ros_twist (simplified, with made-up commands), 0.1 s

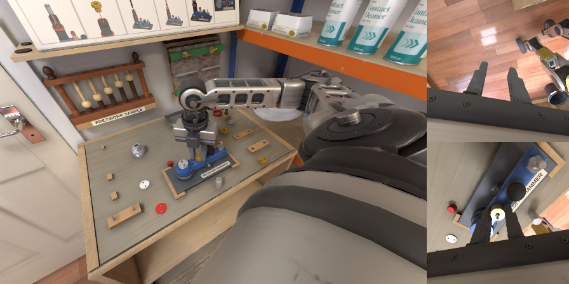R 357 -294 83, 0 0 -100, -86 -52 0, 23. L 310 309 239, 0 0 -100, -71 -70 0, 35. Base. Head -49 44. Camera 94 -62 477, 47 -54 -69, -75 -66 0

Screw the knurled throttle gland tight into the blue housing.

right_twist: {linear: {x: 0.000, y: 0.000, z: 0.000}, angular: {x: -0.01, y: 0.00, z: -2.18}}
right_gripper: {position: 0.011}
left_twist: {linear: {x: 0.000, y: 0.000, z: 0.000}, angular: {x: 0.00, y: 0.00, z: 0.00}}
left_gripper: {position: 0.035}
cmd_vel: {linear: {x: 0.000, y: 0.000}, angular: {z: 0.00}}
head: {pan: 0.00, tilt: 0.00}
